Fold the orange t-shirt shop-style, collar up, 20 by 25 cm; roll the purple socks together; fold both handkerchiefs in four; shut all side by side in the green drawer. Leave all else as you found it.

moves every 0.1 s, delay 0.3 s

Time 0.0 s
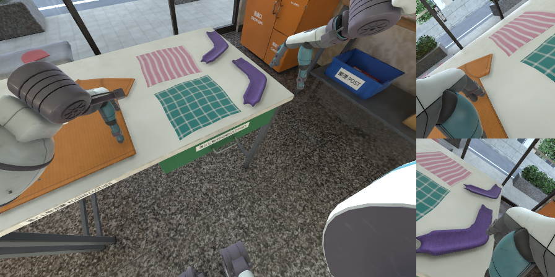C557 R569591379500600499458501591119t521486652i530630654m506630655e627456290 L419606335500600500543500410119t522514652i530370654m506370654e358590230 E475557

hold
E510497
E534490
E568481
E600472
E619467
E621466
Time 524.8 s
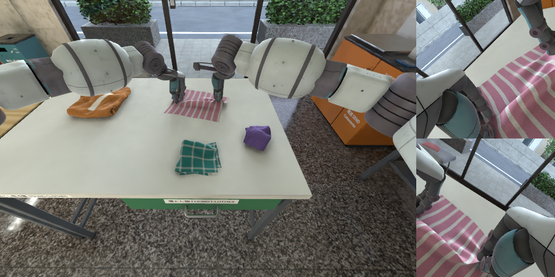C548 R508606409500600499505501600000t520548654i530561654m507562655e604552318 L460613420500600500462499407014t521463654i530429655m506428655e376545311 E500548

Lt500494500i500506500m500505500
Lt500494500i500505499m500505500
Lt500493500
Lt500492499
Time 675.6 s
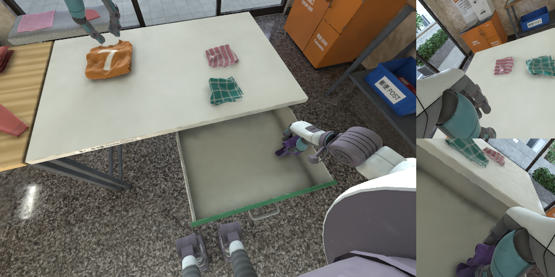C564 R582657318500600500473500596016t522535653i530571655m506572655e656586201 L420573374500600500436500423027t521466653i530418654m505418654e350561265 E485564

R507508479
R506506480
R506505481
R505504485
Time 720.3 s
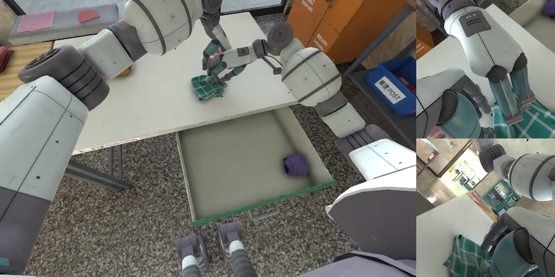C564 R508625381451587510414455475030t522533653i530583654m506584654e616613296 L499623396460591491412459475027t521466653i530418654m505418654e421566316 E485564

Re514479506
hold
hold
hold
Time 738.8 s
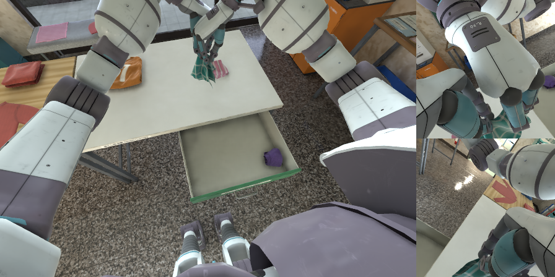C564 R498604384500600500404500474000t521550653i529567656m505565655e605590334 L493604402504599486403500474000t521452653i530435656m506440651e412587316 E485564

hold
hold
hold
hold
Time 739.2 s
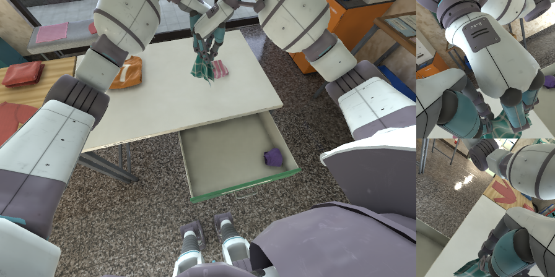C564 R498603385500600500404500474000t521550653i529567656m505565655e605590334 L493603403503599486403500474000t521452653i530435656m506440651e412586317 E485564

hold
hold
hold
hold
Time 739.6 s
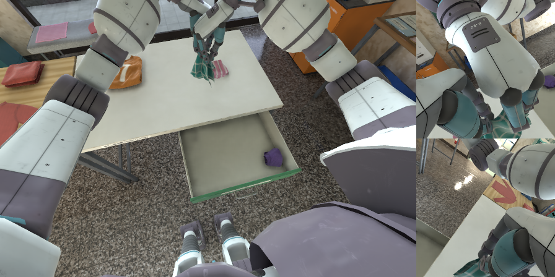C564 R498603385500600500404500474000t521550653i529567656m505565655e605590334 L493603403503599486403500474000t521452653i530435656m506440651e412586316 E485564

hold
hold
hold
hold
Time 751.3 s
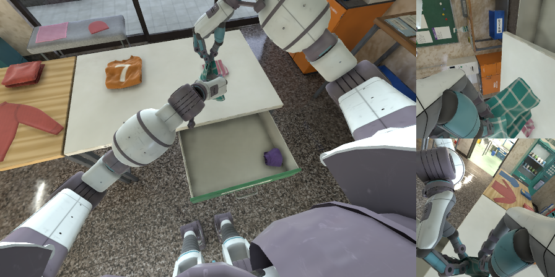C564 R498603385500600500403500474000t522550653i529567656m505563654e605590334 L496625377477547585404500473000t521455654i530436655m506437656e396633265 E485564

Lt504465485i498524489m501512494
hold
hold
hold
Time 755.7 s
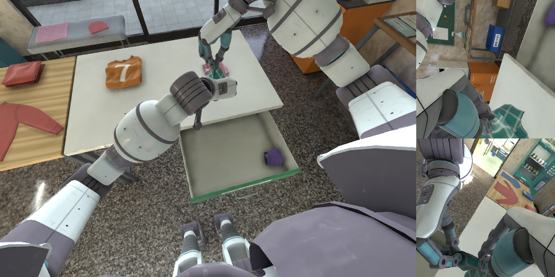C564 R503603377500600500403500474000t522550653i529566656m506562654e612590330 L505620362481569570403500474000t519452653i530439655m505439654e402632271 E485564

R510500486 L514486479486500497500
R511501486 L514487480487500496500e512491520
R511503485 L514488481487500496500e503484524
R510503486 L513489483487499497500e499480525
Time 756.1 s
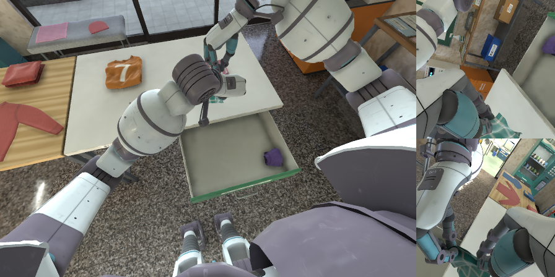C564 R507603370500600500403500474000t524550653i532566656m506559653e617589326 L511614352485582555403500474000t519452653i530439654m505439655e409631278 E485564

R510503487 L512489484488500497500e498479523
R509503487 L512492485490500497500e495480520
R509505488 L511494486491500497500e495482517
R509505489 L510496487493500498500e501489511
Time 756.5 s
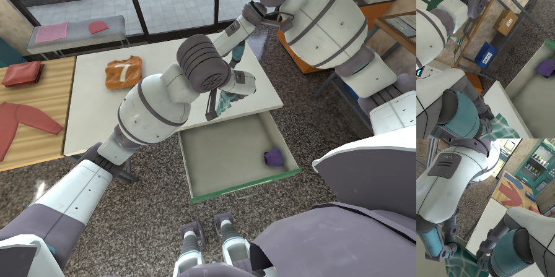C564 R512604364500600500404501474000t524551653i532565656m506559653e624589320 L517610344489591539403500474000t519452653i530439654m505439655e412625287 E485564

R508505490 L509497489494500498500
R507505490i496475489 L509500489
R506504492 L508502490498500499500
R505504494 L506503491
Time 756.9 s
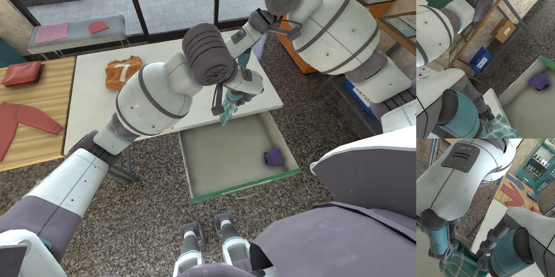C564 R516606358501600500404500474000t524551653i532565656m506559653e630588315 L521608338492596528403500474000t519452653i530439654m505439655e411618294 E485564

R504504496t503531486i498474488m501493496 L505503493
R503503498 L503502495
R502502500 L503501496
R501502501
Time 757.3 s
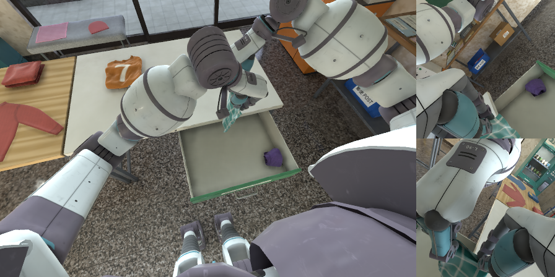C564 R518608354500600500404500474000t523550653i530565656m506559653e634587312 L524609334493596525403500474000t519452653i530439654m505439655e413619294 E485564

hold
hold
R499500502
hold
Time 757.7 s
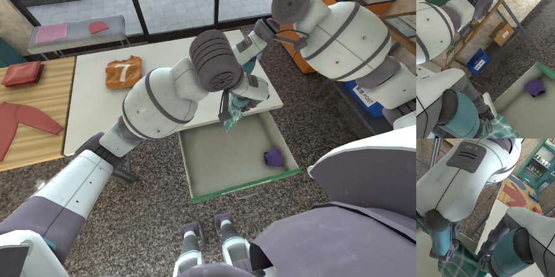C564 R519608353500600500404500474000t522550653i530566656m506559653e635586310 L525609333493596525403500474000t519452653i530439654m505439655e414620293 E485564

hold
hold
hold
hold
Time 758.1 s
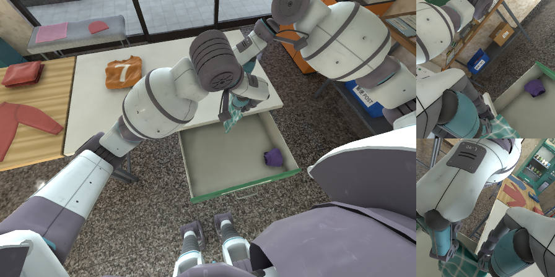C564 R519608353500600500404500474000t522550653i530566656m506559653e635586310 L525609333493596525403500474000t519452653i530439654m505439655e414620293 E485564

hold
hold
hold
hold
R500504501 L502501497498499499500
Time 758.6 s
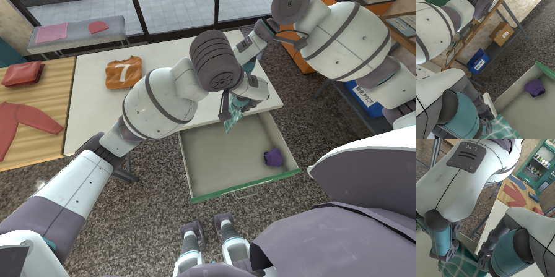C564 R519608353500600500404500474000t522550653i530566656m506559653e635586310 L525609333493596525403500474000t519452653i530439654m505439655e414620293 E485564

R501508499 L504503496496499499500
R502512498 L504507497496500499500
R503513498 L503510498m502512493
R502516499 L502512499
R501516501 L502512501
R501517503 L502513501
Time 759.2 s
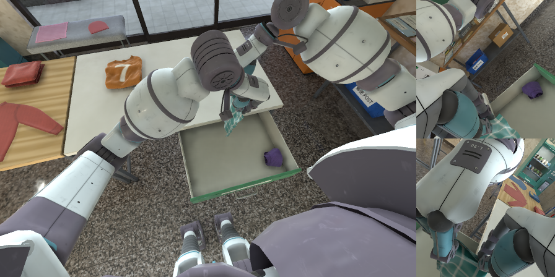C564 R520611352500600500404500474000t522550653i530566656m506559653e636586308 L526611332494598521403499474000t519452653i530439654m505439655e415621292 E485564

R501518503 L501514501
R501518504 L501514501
R501517504 L501513501
R501517504 L502513501500500499500
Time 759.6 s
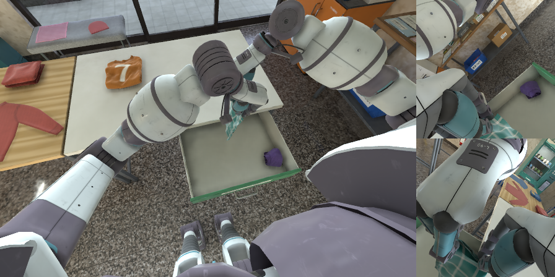C564 R521617351500600500404500474000t522550653i530566656m506559653e638588306 L526616333494598521403499474000t520452653i531439654m509438655e414623290 E485564

R500517504 L502513501
R500518505 L501513501
R500518505 L501513501
R500518505 L501513501
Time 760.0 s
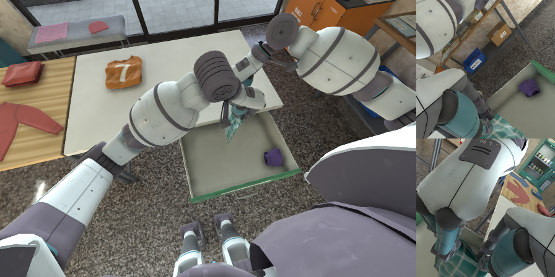C564 R521624352500600500404500474000t522550653i530566656m506559653e638590304 L527622334494598520403500474000t520452653i531439654m509438656e413625287 E485564

R500517505 L501513501
R500516504 L501512501
R500515504 L501510500
R500513504 L501507500
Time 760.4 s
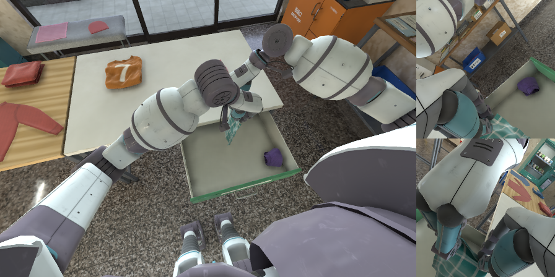C564 R521631353500600499404500474000t522550653i530566656m506559653e637592303 L527628335494598520403500474000t519452653i531440654m509438656e412627284 E485564

R500510504 L501505500
L502503499
R500503503
hold
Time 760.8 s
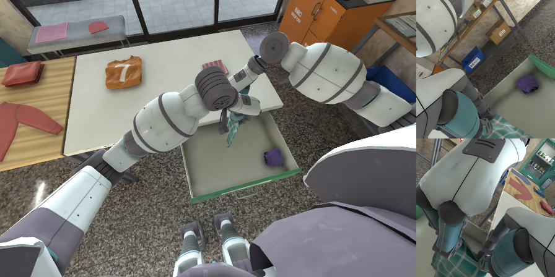C564 R522637353500600499404500474000t522550653i530566656m506559653e637594302 L527633335494598520403500474000t519452653i531440654m509437656e411628282 E485564

L501498498
hold
hold
hold
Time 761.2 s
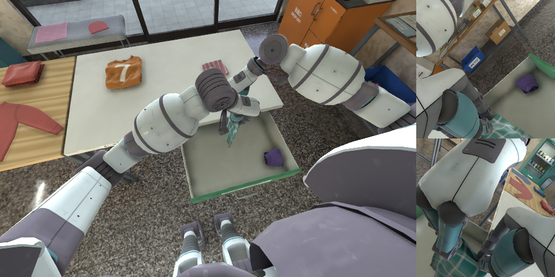C564 R522638354500600499404500474000t522550653i530566656m506559653e637594302 L527634336494598520403500474000t519452653i531440654m509437656e411629281 E485564

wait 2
R501506504 L502502499
R502510504 L504507499
R503514504 L505511499
R505516504 L506512500
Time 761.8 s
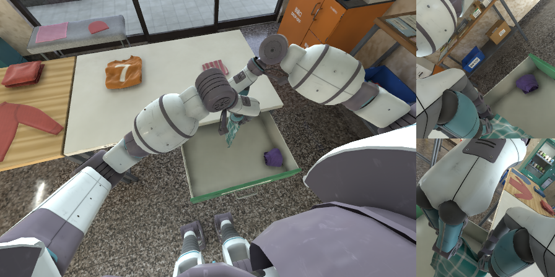C564 R522638354500600499404500474000t522550653i530566656m506559653e637594302 L527634336494598520403500474000t519452653i531440654m509437656e411629281 E485564

R506518505 L508513501
R508518506 L510514501
R510516506 L512513501
R513515506 L514512501
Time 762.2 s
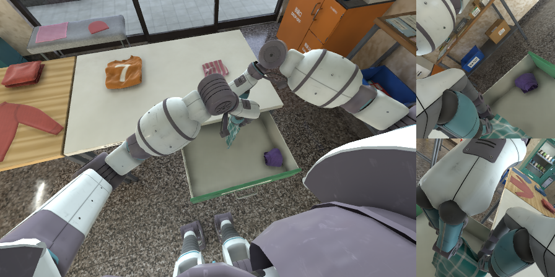C564 R523644354500600499404500474000t522550653i530566656m506559653e637595300 L528640336494598520403500474000t519452653i531440654m509437656e411630280 E485564

R514514506 L515510502
R514514507 L516510502
R513514507 L515510502
R513514507 L515510502
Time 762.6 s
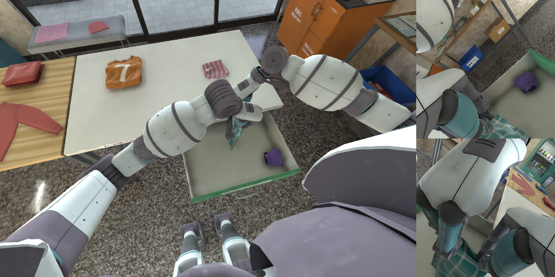C564 R528650356500600499404500474000t522550653i530566656m506559653e639595298 L533646338494598520403500474000t519452653i531440654m509437656e415632279 E485564

R514513507 L515509502
R514513507 L516509502
R514513507 L516510502
R514513507 L516510502
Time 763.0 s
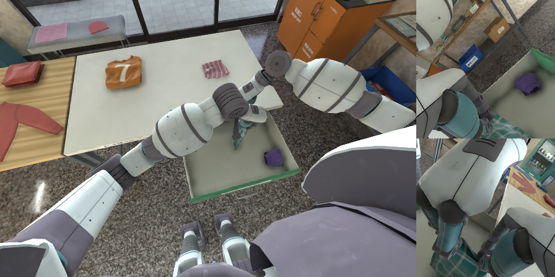C564 R534655357500600499404500474000t522550653i530566656m506559653e641594296 L539651340494598520403500474000t519452653i531440654m509437656e419633280 E485564

R514513507 L516510502
R514514506 L515510502
R514514506 L515510501
R514513506 L516509501
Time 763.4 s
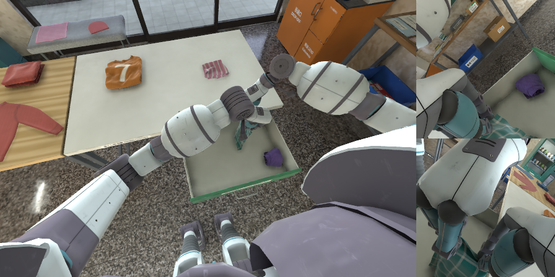C564 R540659359500600499404500474000t522550653i530566656m506559653e642594294 L545655341494598520403500474000t519452653i531440654m509437656e425634280 E485564

R514513507e503497498 L516509502
R514513507 L516510502
R514513507 L516510502
R514514506 L516509502
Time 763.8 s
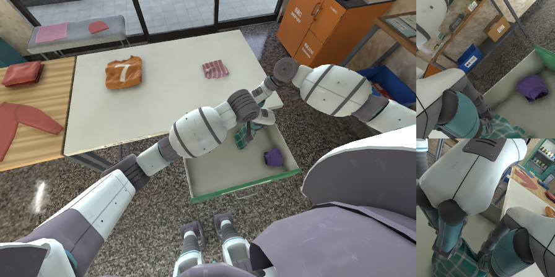C564 R546664361500600499404500474000t522550653i530566656m506559653e644593292 L551660343494598520403500474000t519452653i531440654m509437656e430635281 E485564

R514514506 L515509502
R514513506 L516509502
R513513507 L516510502
R513513507 L516509502
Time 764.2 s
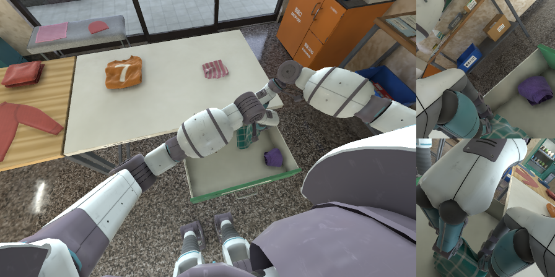C564 R552669362500600499404500474000t522550653i530566656m506559653e645592291 L557665345494598520403500474000t519452653i531440654m509437656e435635281 E485564

R514513506 L515510502e508496506
R514513507 L515510502e504489514
R513513507 L516509502e502486519
R513514506 L516509502e503485519
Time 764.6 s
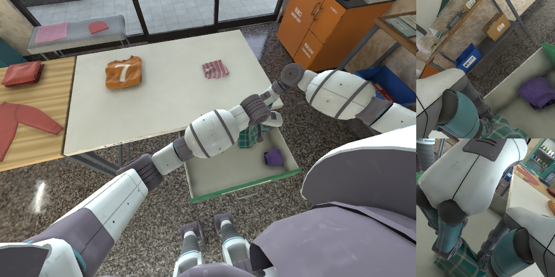C564 R558674364500600499404500474000t522550653i530566656m506559653e645592289 L563670346494598520403500474000t519452653i531440654m509437656e441636281 E485564

R513513506 L514509501e503485519
R511510506 L513507501e502485518
R509509505 L511506500e503488514
R506507505 L508504500e503491510
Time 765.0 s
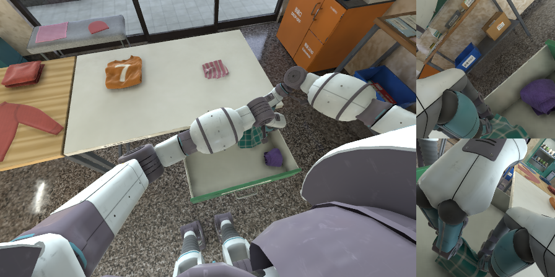C564 R564679366500600499404500474000t522550653i530566656m506559653e645593289 L569675348494598520403499474000t519452653i531440654m509437656e442630289 E485564

R503504504 L505500499e501495505
L503499498e501499502
hold
hold
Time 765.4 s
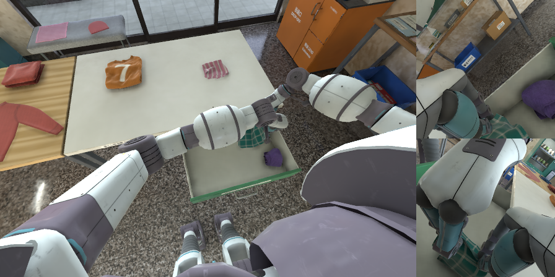C564 R567682367500600499404500474000t522550653i530566656m506559653e645593288 L572678349494598520403500474000t519452653i531440654m509437656e443625295 E485564

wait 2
R497503502 L499500497501500499500e495498501
R495504502502500499500 L495501497e490496503
R493504501503500497500 L492501497501501498500e486499500
R491505501503500497500 L491501496502501497500e484503496
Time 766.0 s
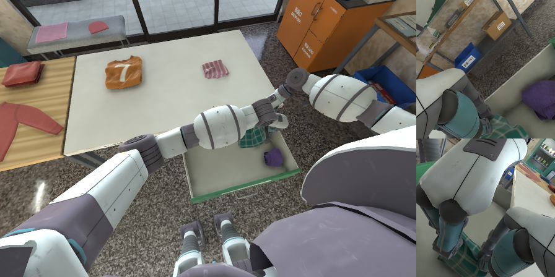C564 R567682367500600499404500474000t522550653i530566656m506559653e645593288 L572678349495598520403500474000t519452653i531440654m509437656e443624295 E485564

R490505500503500497500 L489503495502501497500
R491505500504501497500 L489503496502501496500
R491505501504501496500 L488503497502501496500
R491506501503500496500 L488504496503501497500
